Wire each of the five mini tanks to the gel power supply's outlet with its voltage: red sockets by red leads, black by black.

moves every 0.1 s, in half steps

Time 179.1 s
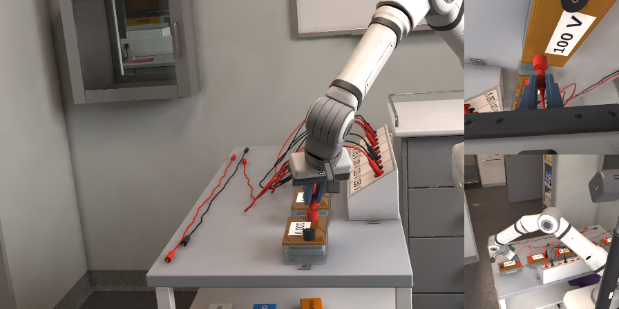C514 R525608560490581558401499484011e590508576

R500518500
R500520500
R500522500
R500518500
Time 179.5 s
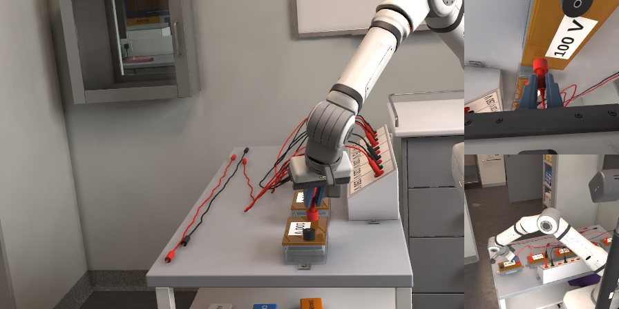C514 R525609560490581558401499484011e590509576

hold
hold
R500512500
R500506500498500499510
hold
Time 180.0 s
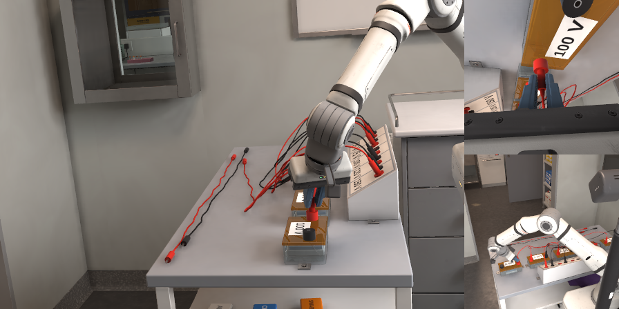C514 R525609560490580559401499484011e590509576

hold
hold
hold
hold
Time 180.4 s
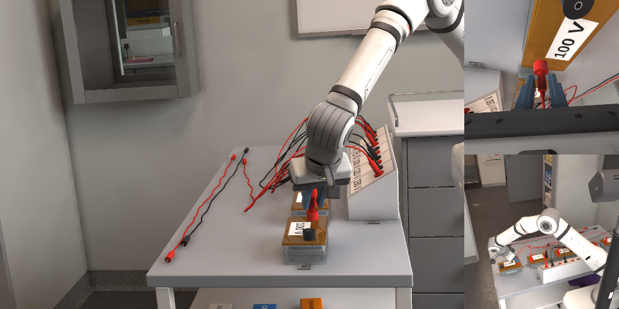C514 R525610560490581558401500484021e590509576

R500500500
hold
hold
hold
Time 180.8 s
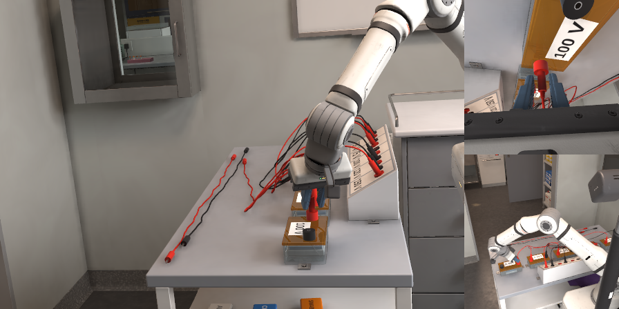C514 R525610560490581558401500484021e590509576

R501478489500498500500
R502452483498496501500
R499424488494488500500
R497410503487478497500
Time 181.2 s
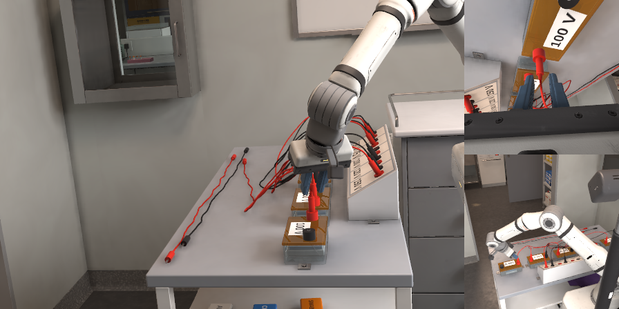C514 R525599557487583555403499478021e593505577

R493410521484470494500
R492420531482468495500
R488436539483466492500
R487446545483466492500
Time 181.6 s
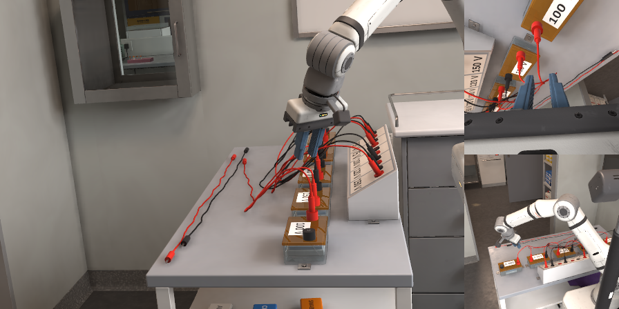C514 R523583564480590540411500455021e601491590

R487456551483466490500
R488464555483468490500
R487476559485468490500
R486484564487466489500
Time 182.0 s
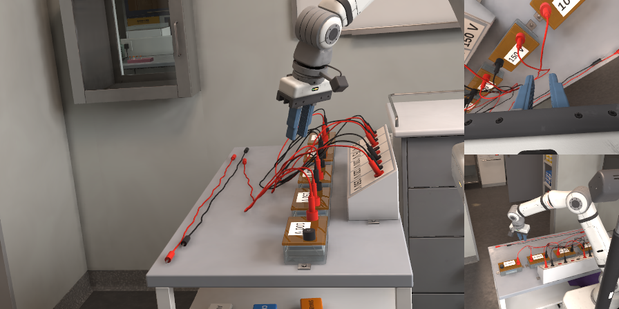C514 R520577576480595524424500435021e606483602

R487490568486466487500
R486492570488466485500
R487498574488466485500
R487502574489466484500
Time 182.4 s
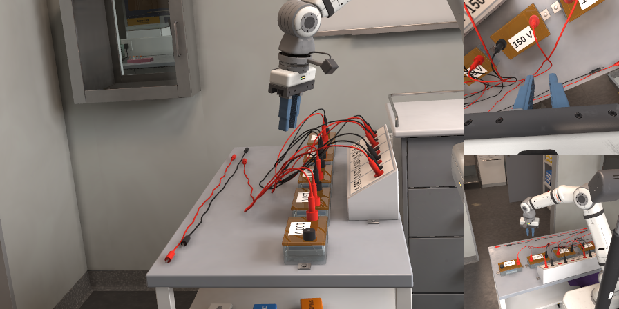C514 R517576591486599510442500419021e607481612

R488504576489466484500
R488504576491466484500
R488506578491466484500
R489506580493466483500
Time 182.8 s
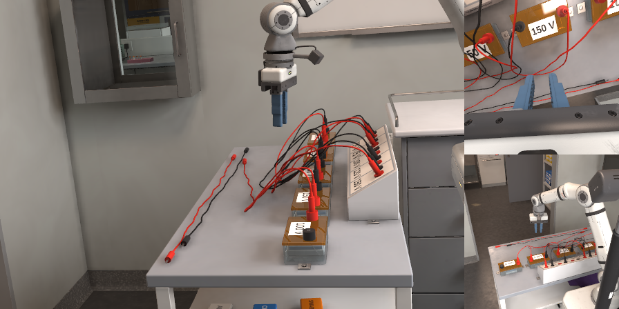C514 R515577606497600501463499407021e602482619

R489504580495466483500
R489504580495466483500
R489504580497466480500
R489504582497466480500
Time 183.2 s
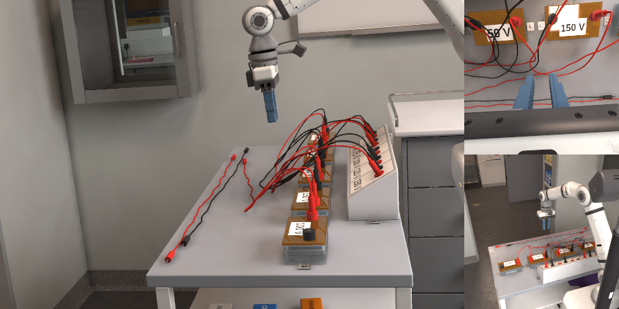C514 R512577621509600498483499401021e595486626

R489504580499466482500
R489502582501466481500
R491502581501466481500
R489504582501468481500
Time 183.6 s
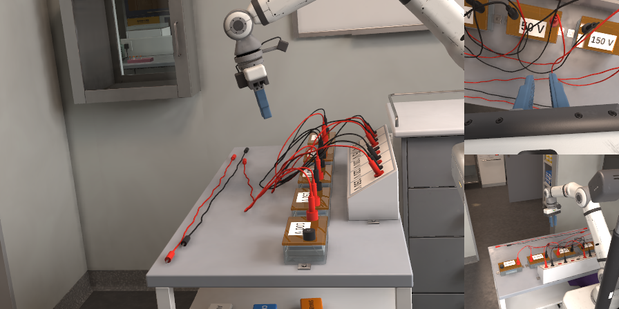C514 R509578640524597502511499401021e585493632

R488504584504468482500
R488502584505466482500
R488502584507466481500
R488502584507466481500
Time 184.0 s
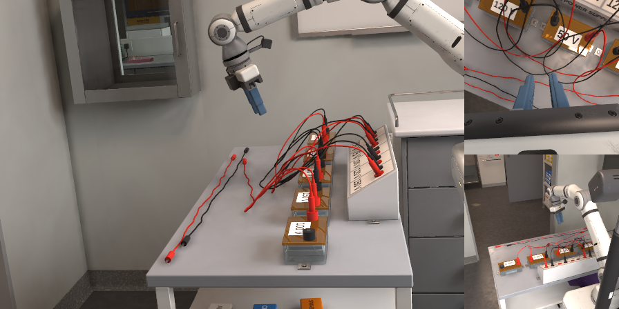C514 R506579658535593512534499406021e577502638

R488502586508466483500
R488502586508466483500
R486502587510466483500
R486504585512466484500
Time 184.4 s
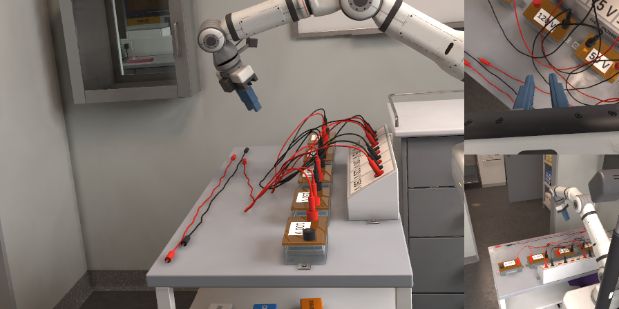C514 R503579676542587527556499417021e570511643

R485508583513466486500
R487512580513466486500
R486518576515466486500
R485524575515466488500
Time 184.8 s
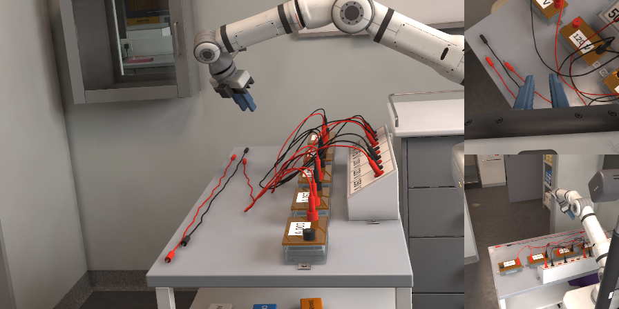C514 R500582692541579545574499433021e566519646

R486530570516466489500
R487538566516466489500
R486546562518466489500
R485554558518466491500
